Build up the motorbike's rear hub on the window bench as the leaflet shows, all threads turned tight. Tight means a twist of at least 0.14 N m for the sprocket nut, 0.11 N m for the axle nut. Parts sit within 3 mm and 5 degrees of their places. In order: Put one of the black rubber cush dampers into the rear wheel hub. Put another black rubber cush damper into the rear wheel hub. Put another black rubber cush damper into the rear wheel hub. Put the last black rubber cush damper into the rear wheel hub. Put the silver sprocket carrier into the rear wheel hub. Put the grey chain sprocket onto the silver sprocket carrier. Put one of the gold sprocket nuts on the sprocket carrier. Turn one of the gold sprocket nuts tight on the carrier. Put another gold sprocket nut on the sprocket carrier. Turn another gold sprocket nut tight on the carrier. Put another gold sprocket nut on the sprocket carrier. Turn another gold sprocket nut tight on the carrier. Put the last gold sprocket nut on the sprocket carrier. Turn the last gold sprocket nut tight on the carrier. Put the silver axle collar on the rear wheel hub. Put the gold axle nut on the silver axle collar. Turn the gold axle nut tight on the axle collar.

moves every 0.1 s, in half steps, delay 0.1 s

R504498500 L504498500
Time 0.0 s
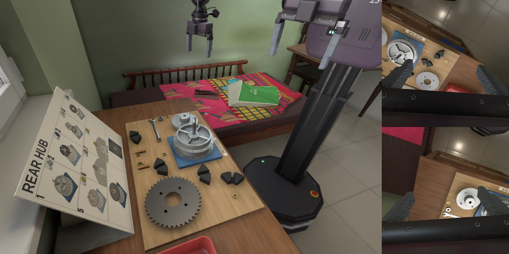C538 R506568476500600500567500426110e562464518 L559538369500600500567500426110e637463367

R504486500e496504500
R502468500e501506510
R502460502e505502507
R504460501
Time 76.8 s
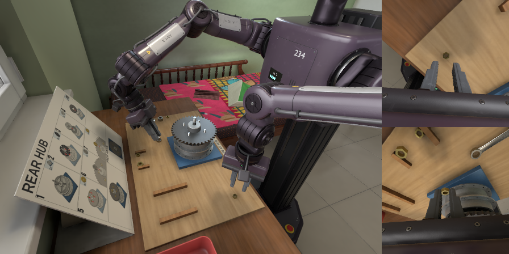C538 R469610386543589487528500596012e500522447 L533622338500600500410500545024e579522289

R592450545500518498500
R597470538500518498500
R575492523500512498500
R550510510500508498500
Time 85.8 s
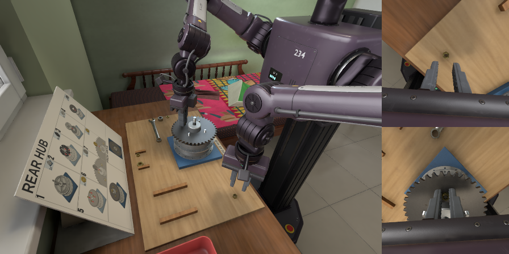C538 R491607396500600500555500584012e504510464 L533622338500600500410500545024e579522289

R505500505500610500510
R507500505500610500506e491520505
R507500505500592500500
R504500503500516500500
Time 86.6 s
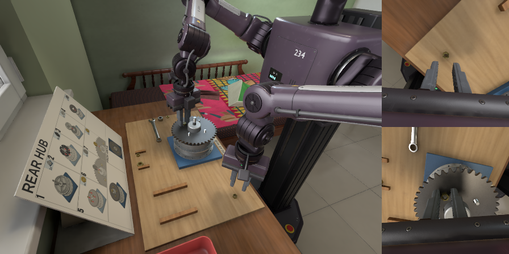C538 R491607396500600500566500575018e503511465 L533622338500600500410500545024e579522289

R500498498500390500500e512478484
R500498498500392500500
R502498498500392500488
R502500498500390500500e514476482
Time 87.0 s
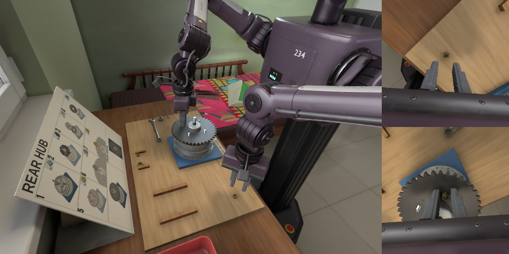C538 R491607395500600501489499599018e506506462 L533622338500600500410500545024e579522289

R502498498500398500500
R504498500500438500500
hold
hold
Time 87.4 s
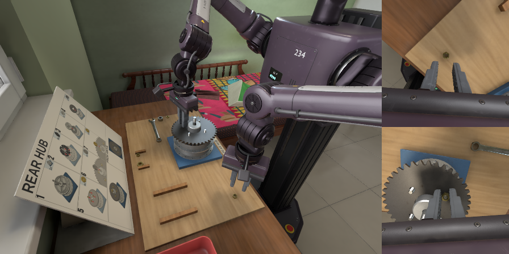C538 R491607395499600501443499582012e508503460 L533622338500600500410500545024e579522289

hold
hold
hold
R500498502500546500500
R500498504500592500500e487522508
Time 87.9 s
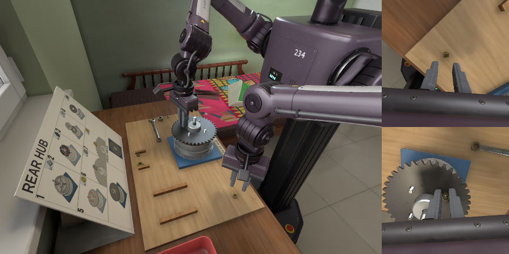C538 R491607395499600501456499590012e507504461 L533622338500600500410500545024e579522289

R501498506498608500500
R503498506498608500500
R503498506500608500500e487522508
R503498506500608500500
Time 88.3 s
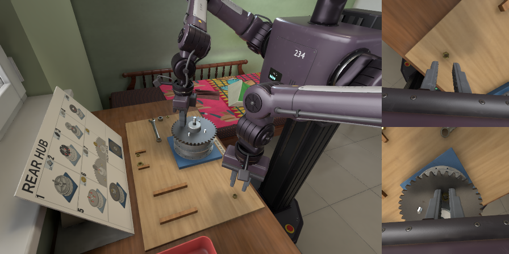C538 R491607396500600501536500593012e504509464 L533622339500600500410500545024e579522289

R505498505500610500500
R505498505500610500510e489520505
R507498505500608500506
R506498503500592500500
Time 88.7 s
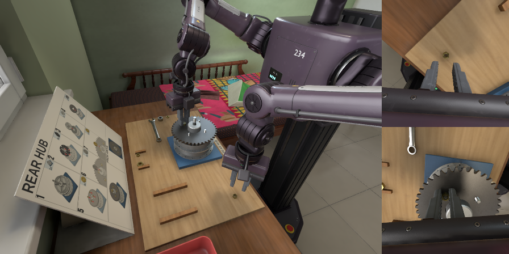C538 R491607396500600500594500535012e502514466 L533622338500600500410500545024e579522289

R502498502500516500500
R500498500500434500500e507484491
R500500500500398500500
R500500500500392500500
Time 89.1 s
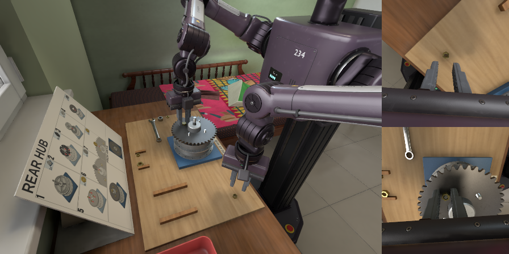C538 R491607396500600500580500559018e503512465 L533622339500600500410500545024e579522289

R498498498500390500500e510478487
R498498496500390500500
R500498496500392500500
R502500498500392500488e514478484
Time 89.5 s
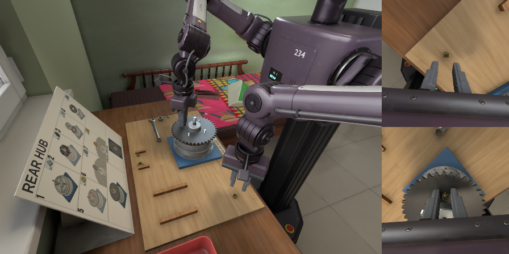C538 R491607395500600500510500600018e505508463 L533622338500600500410500545024e579522289

R504500498500390500500
R504498498500406500500
R502498502500484500500
R500498504498568500500e491514505
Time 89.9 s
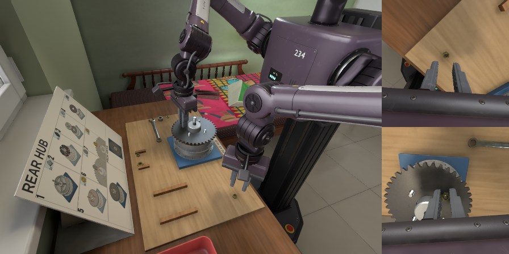C538 R491607395499600501457499590012e507504461 L533622338500600500410500545024e579522289

R501498506498604500500
R501498506500608500500
R501498506500608500500e487524510
R503498508500610500500
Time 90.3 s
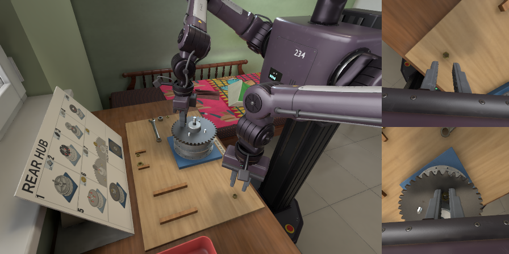C538 R491607395500600500536500593012e504509464 L533622338500600500410500545024e579522289

R503498508500610502500
R505498505500608502510e489520505
R505498505500610500506
R504498503500594500500
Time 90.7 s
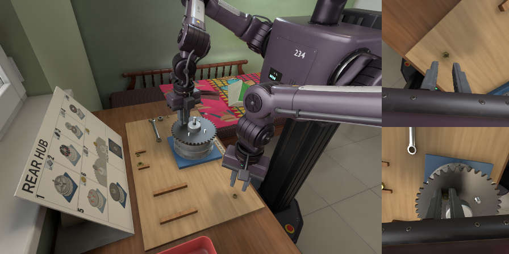C538 R491607396500600500594500535012e502514466 L533622338500600500410500545024e579522289

R502498504500516500500e500502498
R500498502500432500500
R500498498500396500500
R500500498500392500500e510478487
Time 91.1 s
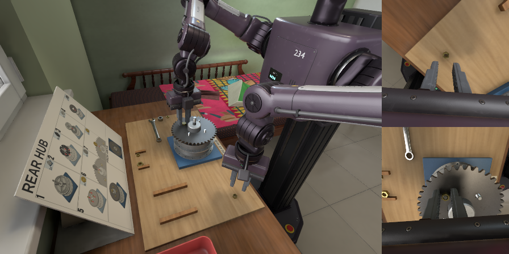C538 R491607396500600501580500560018e502513465 L533622339500600500411500545024e579522289

R498500498500392500500
R500498498500390500500
R501498496500390498500e512478482
R502498498500392500488
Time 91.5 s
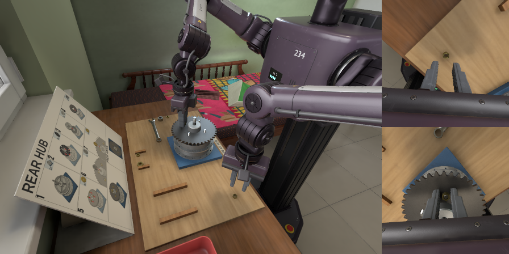C538 R491607395500600501509499600018e505508463 L533622339500600500410500545024e579522289

R502498498500392500500
R502498498500398500500e512480482
R502498500500438500500
R502498500500480500500
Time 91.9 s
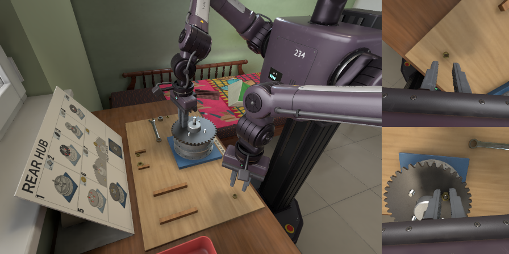C538 R491607395500600501444499583013e508503460 L533622339500600500410500545024e579522289

hold
hold
hold
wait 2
R502498502498546500500
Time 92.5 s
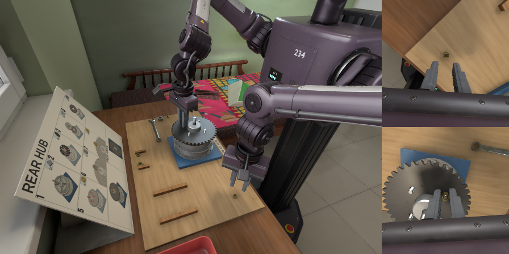C538 R491607395500600501443499583013e508503460 L533622339500600500411500545024e579522289

R500498504498592500500
R501498506500606500500e487522508
R503498506500610500500
R503498508500610500500
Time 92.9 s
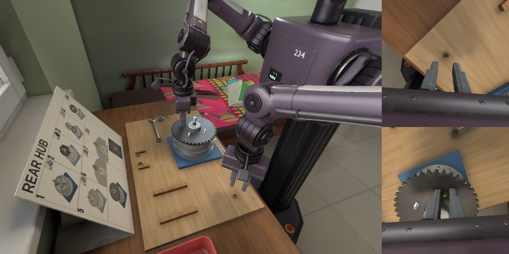C538 R491607395500600500516500599013e505508463 L533622338500600500410500545024e579522289

R505500507500610500500e487522508
R505498505500608500500e491518505
R507498505500608500510
R507498505500608500504
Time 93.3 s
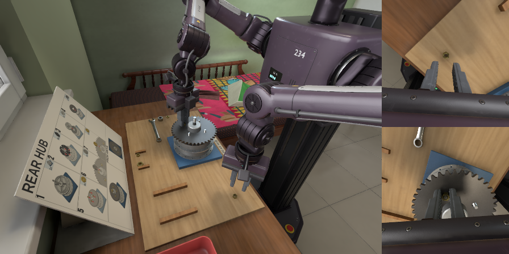C538 R491607396500600500584500554013e502513466 L533622338500600500410500545024e579522289

R506498503500594500500
R502498502500516500500e499500494
R500498500500434500500
R500500500500398500500
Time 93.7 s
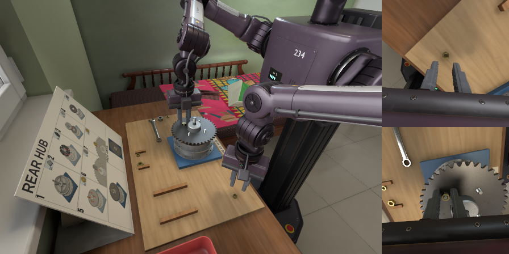C538 R491607396499600500591500541017e502514466 L533622339500600500410500545024e579522289

R498500500500390500500e510480487
R498498498500390500500
R500498496500392500500
R501498496500392500500e512478482
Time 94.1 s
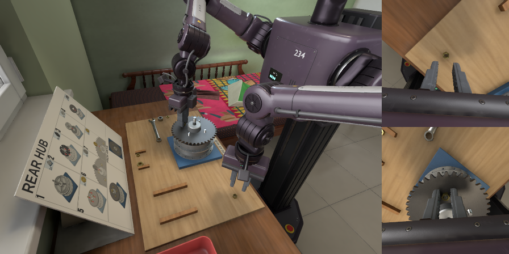C538 R491607395500600500530500595017e504509464 L533622338500600500410500545024e579522289

R502500498500390500489
R502498498500390500500
R502498498500408500500e512480482
R502500502500486500500
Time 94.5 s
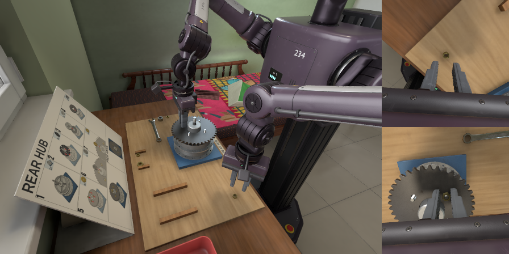C538 R491607395500600500453499588014e507504461 L533622339500600500410500545024e579522289

R502500504500566500500
R503500506500602500500e485524510
R503500506500610500500
R503500508500612500500
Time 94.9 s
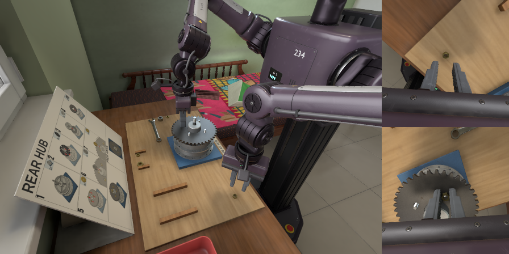C538 R491607395500600501516499599013e505508463 L533622339500600500410500545024e579522289

R505500507500610500500e487524510
R505500505500610500500e491518505
R507500505500608500510
R507500505500608500504
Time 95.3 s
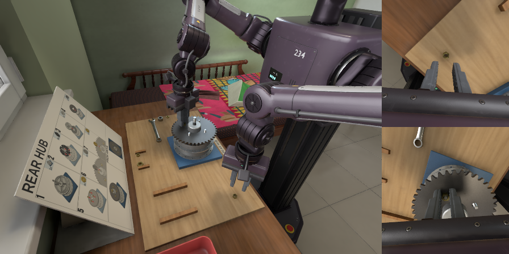C538 R491607396500600501584500554013e502513465 L533622338500600500410500545024e579522289

R506500503500594500500e494512503
R504500501500518500500
R500498500500434500500e509480491
R498498500500396500500
